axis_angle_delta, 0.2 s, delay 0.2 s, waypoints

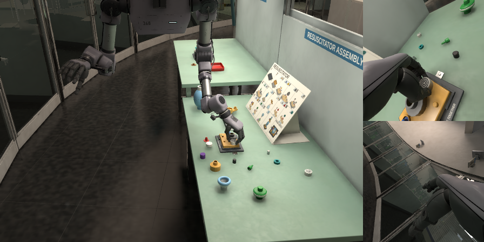R 450 -343 472, 69 -31 -65, 71 12 69, 96, tips 15 -12 123, 26 105 124, 5 106 125, -16 106 122, -40 102 103. L 210 355 49, 0 1 -100, -50 -87 -1, 23, tips 15 -24 124, 22 -63 124, 5 -62 124, -12 -43 55, -28 -40 51. Base. Camera 1662 25 916, -89 4 -45, 5 100 -2

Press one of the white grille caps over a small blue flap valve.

right position: 0.0 0.0 0.0; rotation: -0.16 0.98 -0.14 0.3
left position: -0.1 -0.1 -1.5; rotation: -0.59 0.70 0.42 0.5; gripper: 1.0; thumb: 0.7 -4.8 -2.4; index: -0.2 2.3 -0.9; middle: 0.0 2.1 -1.1; ring: 0.0 0.0 0.0; little: 0.0 0.0 0.0
base: 0.1 0.0 0.0
